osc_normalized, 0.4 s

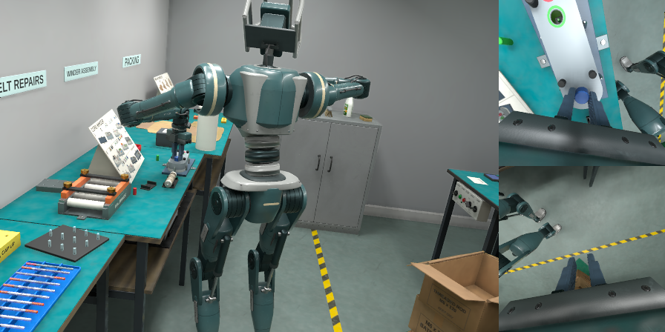R 338 -300 245, 0 0 -100, 87 -50 0, 22. L 412 193 71, 0 0 -100, -84 -55 0, 25. Base. Camera -1367 730 644, 85 -43 -30, -42 -90 12

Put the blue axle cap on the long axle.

[0.000, 0.000, 0.000, 0.000, 0.000, 0.000, 0.60, -0.003, 0.005, -0.040, 0.000, 0.000, 0.000, 0.73, 0.000, 0.000, 0.000]
